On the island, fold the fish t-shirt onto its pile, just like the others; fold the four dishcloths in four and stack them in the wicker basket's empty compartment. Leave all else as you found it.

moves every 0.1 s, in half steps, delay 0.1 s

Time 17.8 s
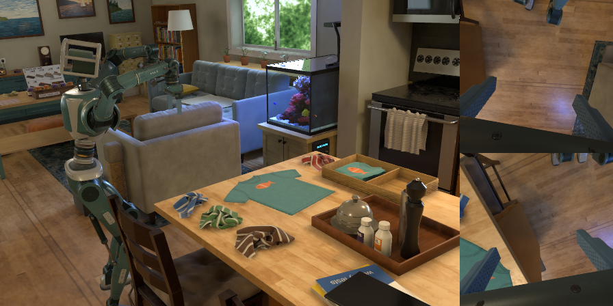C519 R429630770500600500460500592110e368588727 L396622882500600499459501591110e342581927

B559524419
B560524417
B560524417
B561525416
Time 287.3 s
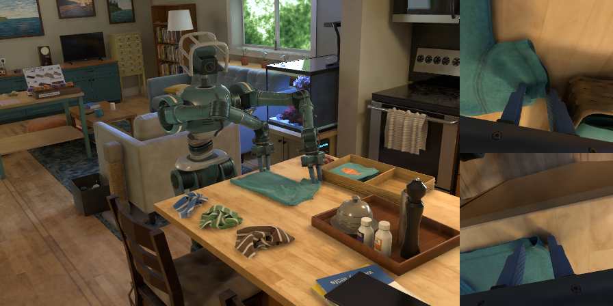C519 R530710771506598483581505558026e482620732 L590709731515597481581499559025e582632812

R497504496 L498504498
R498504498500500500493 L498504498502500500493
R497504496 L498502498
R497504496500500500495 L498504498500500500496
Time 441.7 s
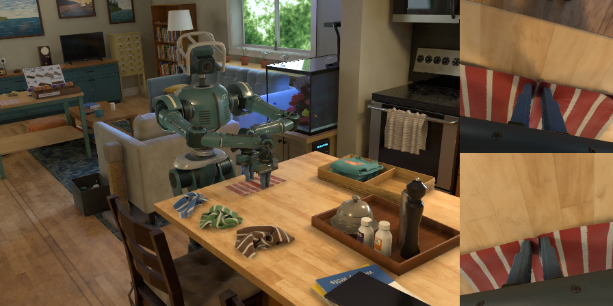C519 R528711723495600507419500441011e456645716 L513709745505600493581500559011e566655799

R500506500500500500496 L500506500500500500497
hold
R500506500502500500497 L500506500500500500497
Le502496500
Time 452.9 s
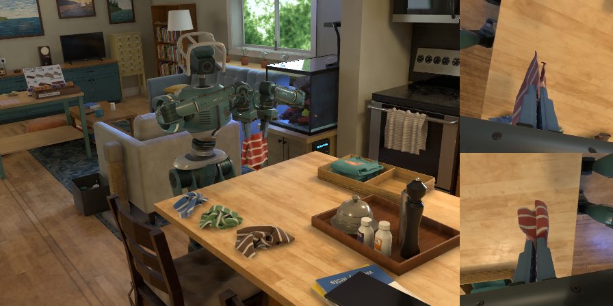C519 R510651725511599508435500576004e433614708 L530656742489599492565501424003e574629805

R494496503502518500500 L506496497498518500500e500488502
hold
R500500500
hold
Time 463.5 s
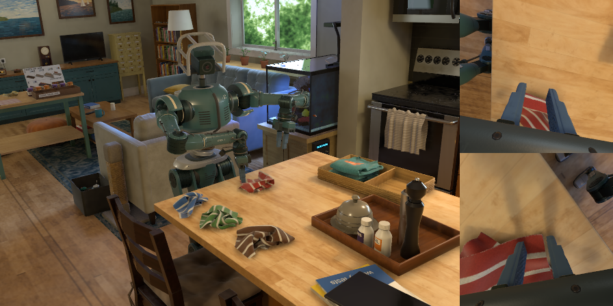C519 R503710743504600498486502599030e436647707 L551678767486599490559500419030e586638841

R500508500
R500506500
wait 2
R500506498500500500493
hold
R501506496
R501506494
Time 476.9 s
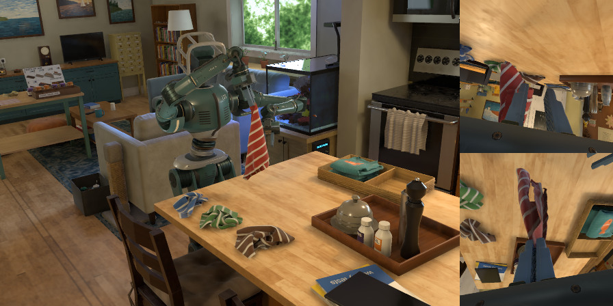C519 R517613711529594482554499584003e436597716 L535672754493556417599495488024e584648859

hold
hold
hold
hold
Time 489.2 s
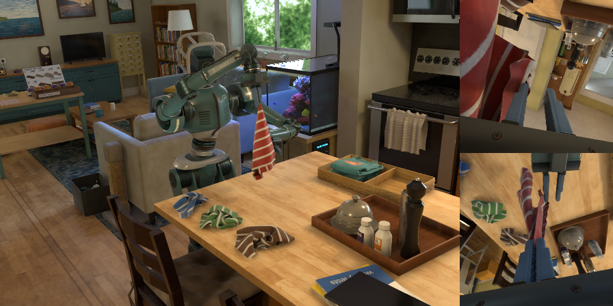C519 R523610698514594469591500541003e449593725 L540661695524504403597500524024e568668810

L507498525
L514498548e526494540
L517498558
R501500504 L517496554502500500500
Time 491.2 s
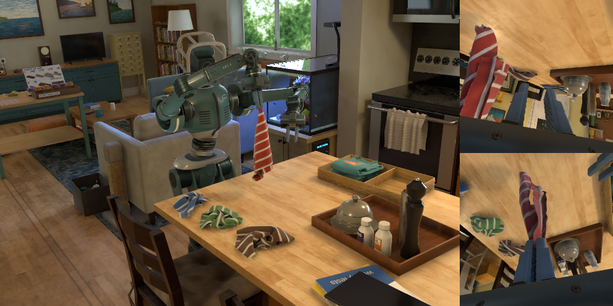C519 R524618718513594470591500541003e447591725 L561660739484565426597498478024e586629852

R500514522504500501500 L510508529520518490500
R498516523504500501500 L510508531523518491500
R498516523504500501500 L510506531523520491500
R500514522504500501500 L510506531523520491500
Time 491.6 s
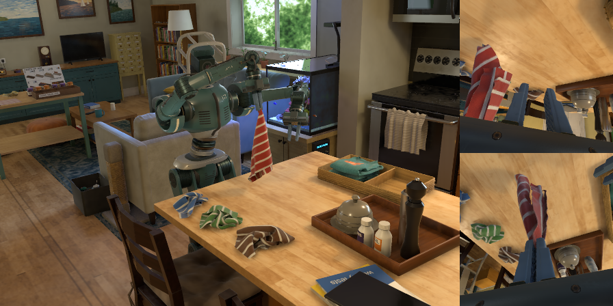C519 R524622723512595473591500541003e448592724 L563662745479577440593497463024e586628851

R500514522 L512506530521518492500
R498516523502500502500 L512506530521516492500
R498516523505500503500 L510506531523518491500
R498516519 L510506529522518489500e499484484
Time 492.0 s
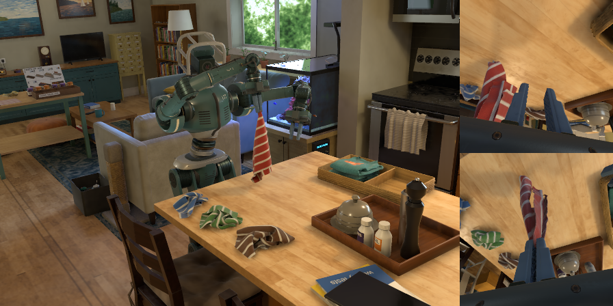C519 R524625728511596475591500541003e449594724 L566663752476587457587499450024e586626849

R486526503502496502500 L502508518517516491500e498486480
R471536485502494502500 L489510508513516491500e498488478
R464542474504492501500 L482512502512516489500
R464540474504492501500e457520468 L484512501512516489500
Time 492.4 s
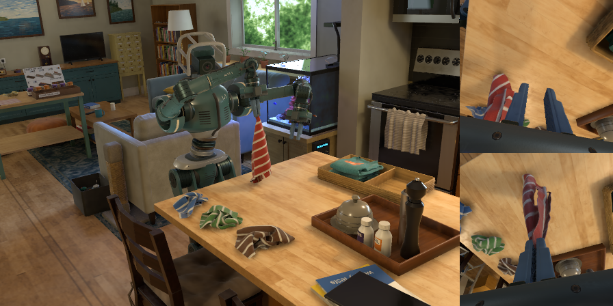C519 R520631728510597478590500544003e443598719 L565665756478593471579500439024e586623844

R465540476502492502500e458518472 L484512501510518490500
R465540478502492502500 L484512503510518490500
R465542478504492501500 L484512503510516490500
R465542476502492502500 L484510499510516490500
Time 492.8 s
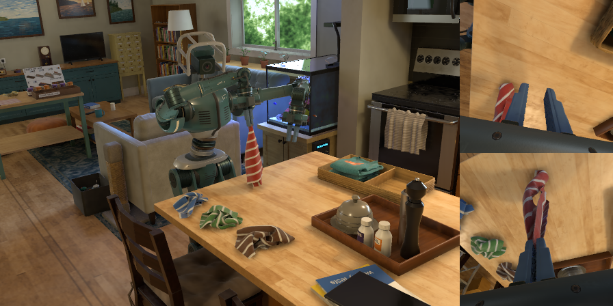C519 R512641723511598481587500550003e434603712 L561668756482597482570499429024e585622838

R464542474502490502500 L481508496507510495500
R464542472502488502500 L478508492502506498500
R464542472500488502500 L476508491
R464544472500488502500 L475506489502502500500
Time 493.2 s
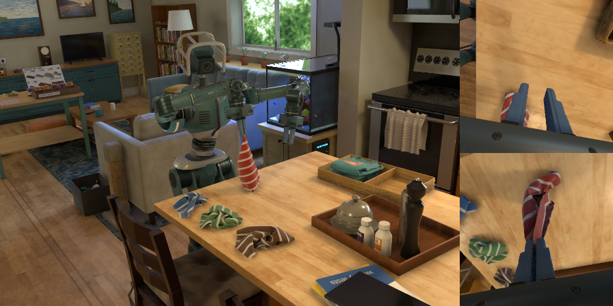C519 R504650717511598483582500557003e425610708 L557670755485598487565499424024e584621834

R464544472500488502500 L477506488502504500500
R464544472500488502500e453522491 L475506489
R466544474500488500500 L475506489500502500500
R464542474500488500500 L475506489500504500500
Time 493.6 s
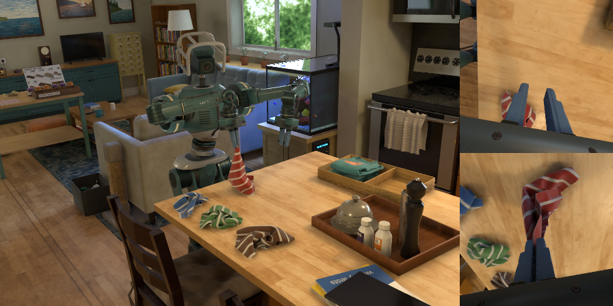C519 R496660711512598485577501564003e415615706 L552671753485598488563500422024e583621829

R464544472502486502500e458536494 L477506488
R464544472502486502500e460540496 L475506489502502498500
R464544472500488502500e457534498 L475508489502504498500
R464544472500488502500e460524502 L476506491
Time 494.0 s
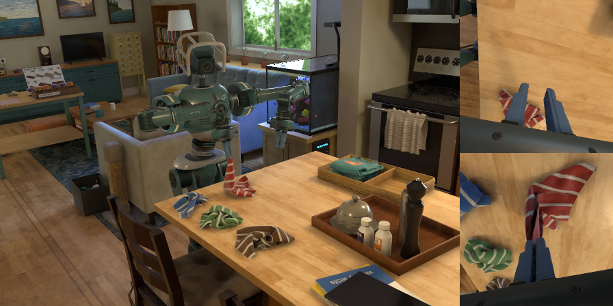C519 R488670705513598487569500572003e405623705 L546672750486598489561500421024e582621824

R464544474500488502500e460520504 L478506490500502500500
R467540476500488500500 L478506490500504500500
R480524483500492500500 L486504493
hold
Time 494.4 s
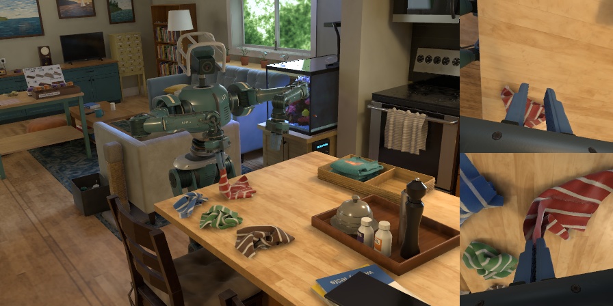C519 R480679700513598489563500578003e398627706 L542674748486599490559500419024e581621821

L502500500500500500500
hold
hold
hold
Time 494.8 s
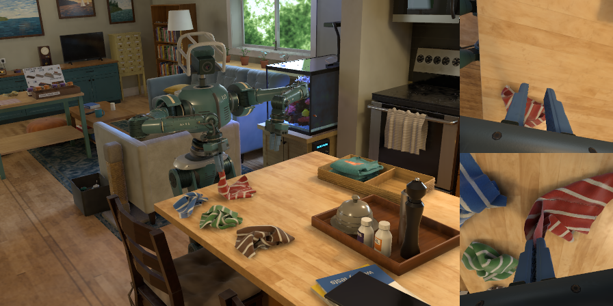C519 R480679700513598489563501578003e398627705 L542674748486599490559500419024e581621821

R498500500 L498502498500502500506
R495500497 L481514487502514498500
R491502494 L465526476501526496500
R488504492 L457532470501530496500
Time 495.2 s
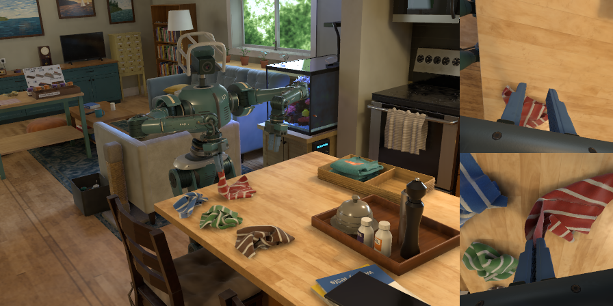C519 R480679699513598489563501578003e397627706 L539676746487599492553500415030e579622816

R486504493 L457534470501532496500e475510448
R488502492 L460534471501532496500e474506452
R488502492 L460534471501530496500
R488504492 L458532472501530496500
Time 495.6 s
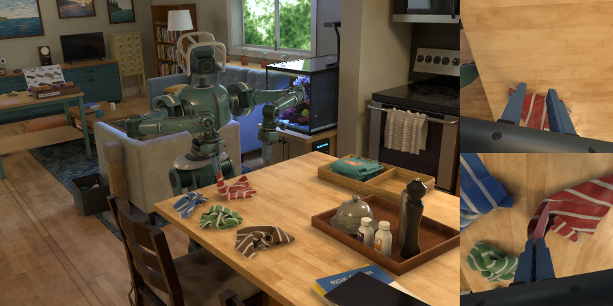C519 R477680698513598489563501578003e394628706 L530683739489599496531500405030e573625804

R488504492 L458532472501530496500
R489504494 L462532473501528496500
R489504494 L464530474503524495500
R491504494 L465530476503522495500
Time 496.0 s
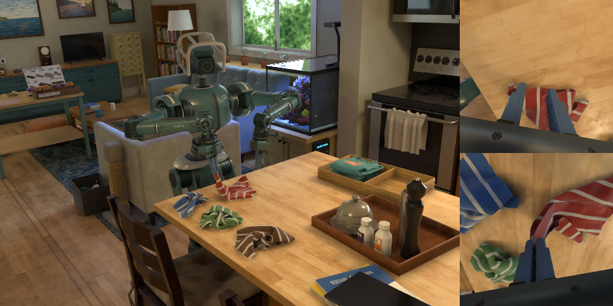C519 R474681696513598489563501578003e392629707 L521690733491600500509500400030e565629794

R491504494 L464530474503520495500
R491504494 L466530474503520495500
R491504494 L464530474501522496500
R491504494 L465530476501522496500
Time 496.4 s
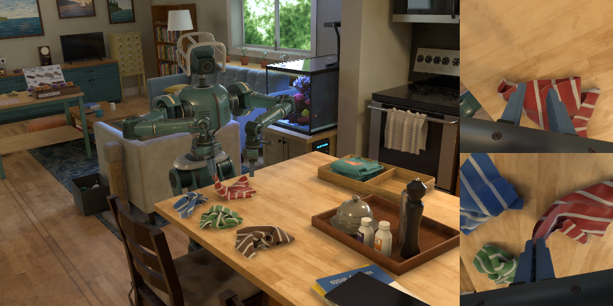C519 R472682695513598489563501578003e390629708 L514697727495600504493503400030e556633785

R491504494 L467528478503520495500e458512472
L481516485502512498500e472504481
Le493500495
hold
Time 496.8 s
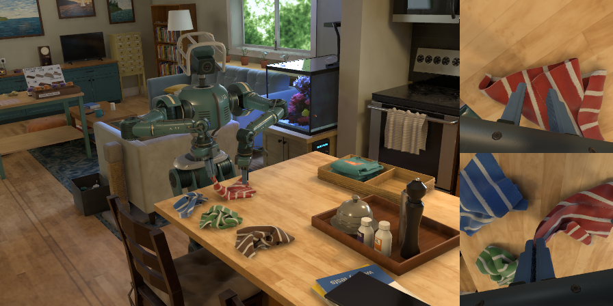C519 R471682694513598489563500578003e389630708 L508702723498600506481505402030e550634781

L500500500
hold
hold
hold
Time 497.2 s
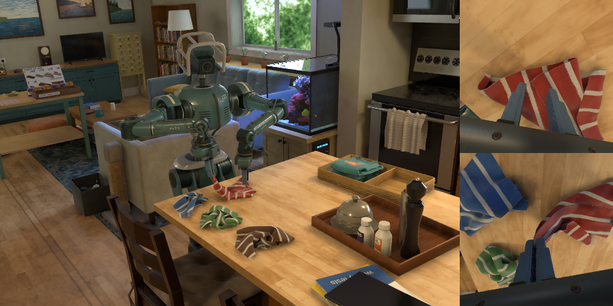C519 R471682694513598489563501578003e389630708 L508702723498600505481505402030e550634781

hold
hold
L500508500
L502518500
L504524499
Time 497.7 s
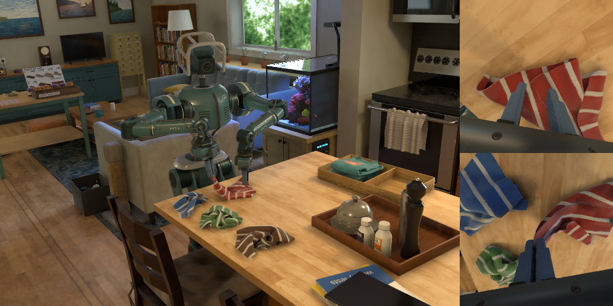C519 R471682694513598489563501578003e389630708 L508704723498600505481505402030e550635781

L504522499
L502518500
L500514500
L500512500
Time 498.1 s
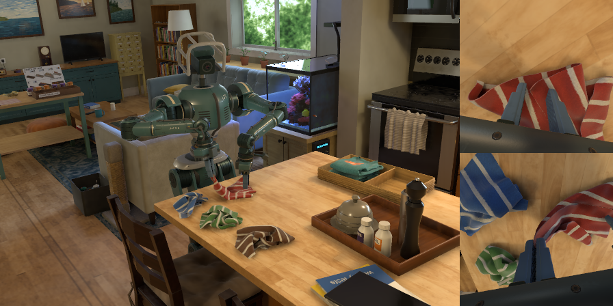C519 R471682694513598489563501578003e389630708 L509708723498600506481505402030e550638781

L500510500
L500506500
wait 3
L500504500
hold
hold
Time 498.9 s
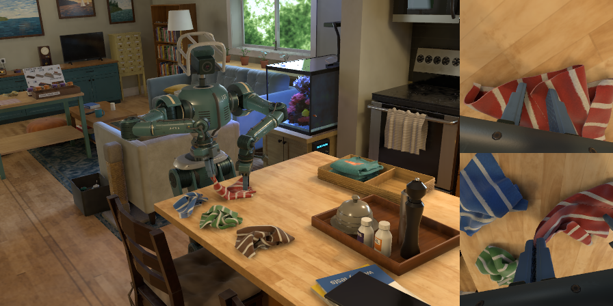C519 R471682694513598489563501578003e389630708 L509709723498600505481505402030e549639781

L500504498502500500492
L499504494
L499504494500500500492
L499502494500500500492
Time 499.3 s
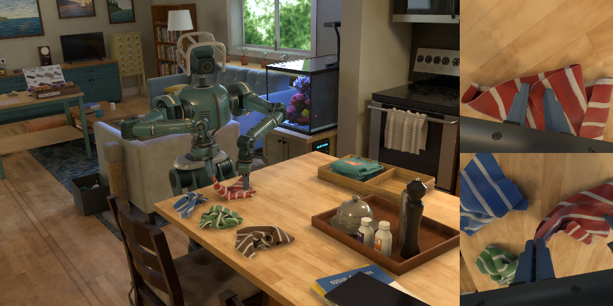C519 R471682694513598489563501578003e389630708 L509709722498600505481505402017e549639780

L499502496502500500493
L499502496502500500495
L499502496500500500497
L500502498500500502497
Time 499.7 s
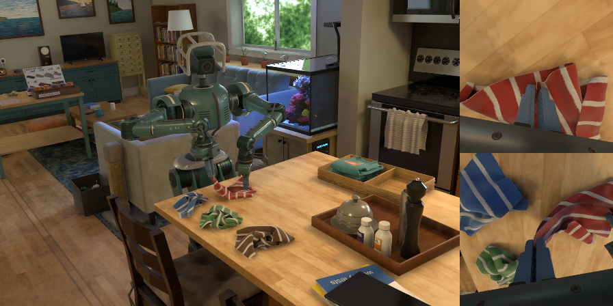C519 R471682694513598489563501578003e389630708 L508709721499600505481505402004e547639780

hold
hold
R502494502505510503500 L505484503498492502500
R505490503507520507500 L509464506495486505497
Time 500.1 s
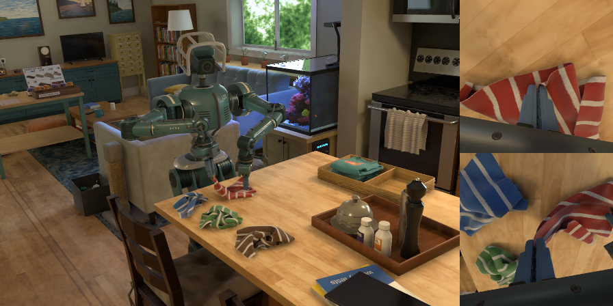C519 R471682694512599490565500576003e390629708 L509708721497600505483505402003e549639780

R505486505508522509500 L513454506493484507500e532470518
R505484505508522509500 L511454506494484509500
R507480507509526506500 L514456509498484509500
R513476512513528504500 L517458515500486508500
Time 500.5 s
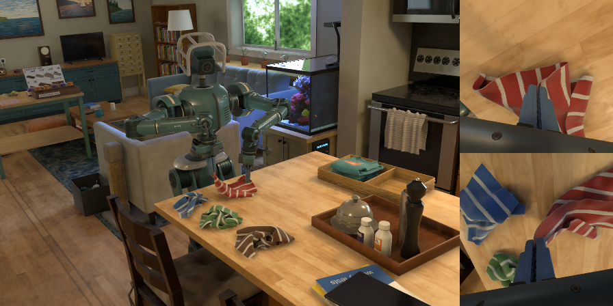C519 R472678695505600495578500563003e395628706 L511698723491600500495500400002e556633785

R513476514513528504500e522484496 L520460518500486508500
R513474514513530504500e524480497 L520460518500486508500
R513474514513530504500 L520460517500486508500
R513474514513530504500 L520460517500486508500
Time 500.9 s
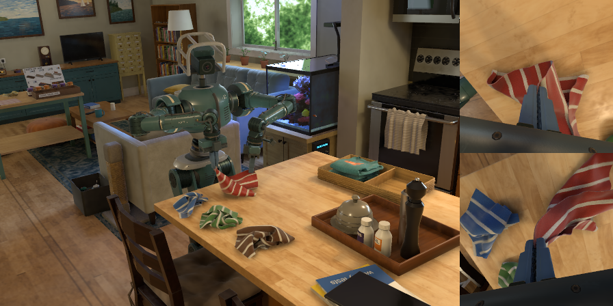C519 R475673698502600504590497543003e400624705 L516689727484599498506499400002e563630791

R515474513513530504500 L520460518500486508500
R515474513513530504500 L520460518500486508500e527480531
R515474513511528506500 L520460517500486508500
R515474513511530506500 L520460517500486508500
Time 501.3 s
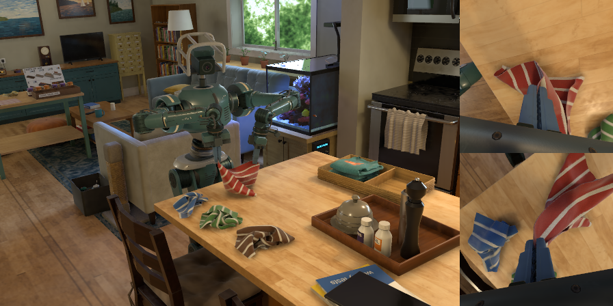C519 R478667701500599513598497521003e405622705 L520680730479598495517499401002e568626798

R515476513513530504500 L520460518500486508500
R513474514513530504500 L520458518500486508500
R515474513513528504500 L518458517500486508500
R515474515513528502500 L520460517500486508500
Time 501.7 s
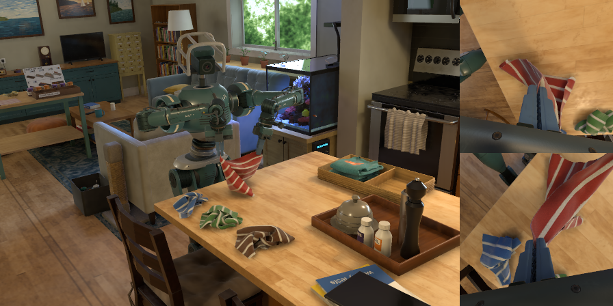C519 R482661704501597523600499498003e408620705 L524670735473596492528500404002e573624805

R515472515512530500500 L520460517497488507500
R514468518511530496500 L520458518497488505500e517482535
R514466520513530493500 L518456521497488507500e515480534
R514468518513532493500 L518456521499488506500
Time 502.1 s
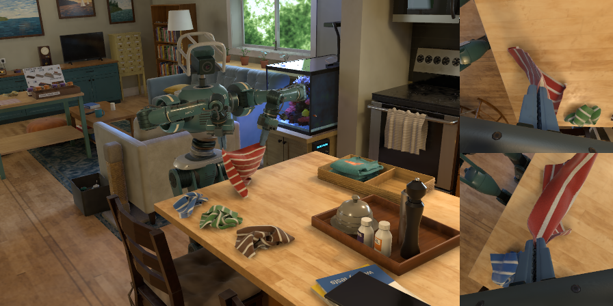C519 R485654708510595531597498475003e408618705 L528661739469594487537499407002e577620812

R514468518511532494500 L518458519499488506500
R514468518511530492500 L520458518497490505500
R514466518511530492500 L518456519497490505500
R514466518513530493500 L518456519497488507500
